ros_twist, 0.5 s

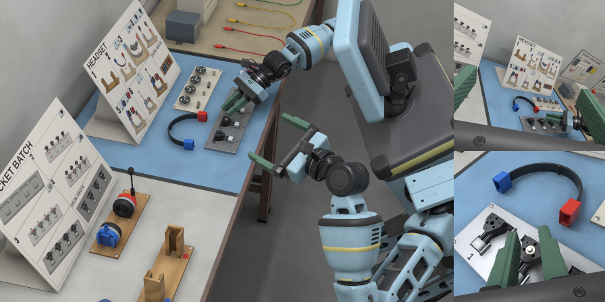R 525 -385 63, 76 39 -53, 46 -89 0, 21. L 479 149 393, 67 -74 -7, -68 -64 36, 110. Base. Camera 684 1286 1350, -7 -75 -66, -100 7 3

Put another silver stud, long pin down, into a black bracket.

right_twist: {linear: {x: 0.017, y: -0.181, z: 0.020}, angular: {x: -0.10, y: 0.48, z: -1.00}}
right_gripper: {position: 0.021}
left_twist: {linear: {x: 0.000, y: 0.000, z: 0.000}, angular: {x: 0.00, y: 0.00, z: 0.00}}
left_gripper: {position: 0.110}
cmd_vel: {linear: {x: 0.000, y: 0.000}, angular: {z: 0.000}}
